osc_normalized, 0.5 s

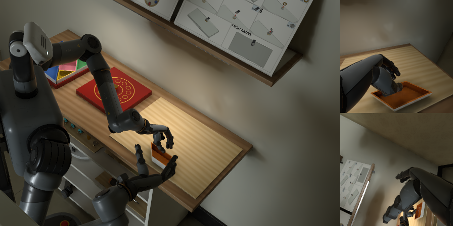R 354 -317 406, 53 84 13, 82 -48 -31, 96, tips 17 -13 122, 29 106 123, 6 107 125, -18 107 121. L 556 -56 72, 22 -50 -84, -91 -41 1, 19, tips 17 -29 123, 25 -65 125, 6 -65 125, -13 -40 67. Base. Camera -78 -1035 1399, 39 61 -69, 89 -44 12

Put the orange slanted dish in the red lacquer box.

[0.000, 0.000, 0.000, 0.000, 0.000, 0.000, -1.00, 0.000, 0.000, 0.000, 0.000, 0.000, 0.000, 0.000, 0.000, 0.000, 0.000, 0.000, 0.000, 0.002, 0.016, -0.196, 0.000, 0.000, 0.000, 0.60, 0.000, 0.000, 0.000, 0.000, 0.000, 0.000, 0.000, 0.000, 0.000, 0.000, 0.000, 0.000, 0.000, 0.000, 0.000]
